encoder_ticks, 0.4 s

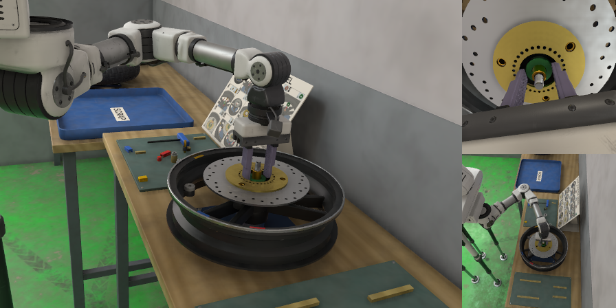R joints -53 95 87 119 85 90 23, 660 -48 131, 0 0 -100, -100 -1 0, 40. Torso joints 648. Base. Camera 249 -801 541, 38 83 -40, 92 -38 8
1442,3123,3041,3405,3011,3074,2312,40,648,0,0,2048

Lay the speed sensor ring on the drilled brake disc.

1442,3123,3041,3405,3011,3074,2312,31,648,0,0,2048
